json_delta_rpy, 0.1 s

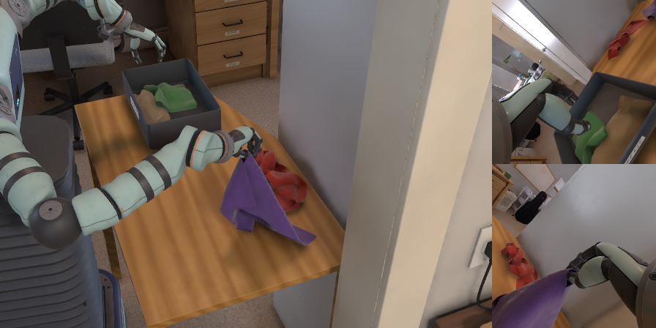R 594 -286 1040, 38 25 -89, 75 49 45, 0, tips 14 35 103, 18 45 105, 4 44 104. L 415 228 1013, 9 0 -100, -99 9 -9, 44, tips 13 -11 104, 18 -68 106, 3 -68 106. Base. Camera 367 -1332 1877, 16 76 -63, 98 -20 0

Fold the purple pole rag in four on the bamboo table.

{"right": {"position": {"x": -5.2, "y": 4.2, "z": 11.8}, "rotation": {"roll": -1.0, "pitch": 1.0, "yaw": -0.3}}}
